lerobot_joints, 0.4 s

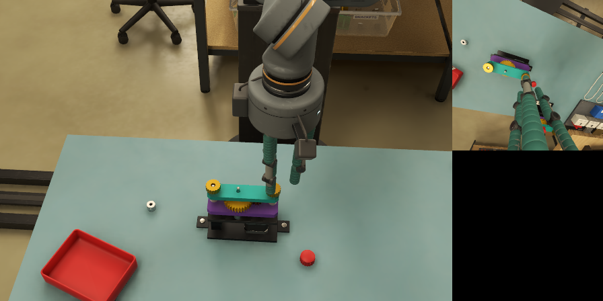R joints -7 13 33 94 -17 62 97, 608 -20 161, 1 0 -100, -87 49 -1, 35. Torso joints 816. Base. Camera 1155 -45 857, -65 -7 -76, -8 100 -2
{"j1.pos": -7.1, "j2.pos": 12.8, "j3.pos": 32.7, "j4.pos": 93.8, "j5.pos": -16.7, "j6.pos": 62.1, "j7.pos": 96.9, "grip.pos": 27, "t1.pos": 815.9, "forward.pos": 0.0, "left.pos": 0.0, "turn_left.pos": 0.0}

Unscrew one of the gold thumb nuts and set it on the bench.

{"j1.pos": -9.9, "j2.pos": 17.9, "j3.pos": 36.5, "j4.pos": 97.3, "j5.pos": -14.5, "j6.pos": 54.4, "j7.pos": 115.2, "grip.pos": 27, "t1.pos": 815.9, "forward.pos": 0.0, "left.pos": 0.0, "turn_left.pos": 0.0}
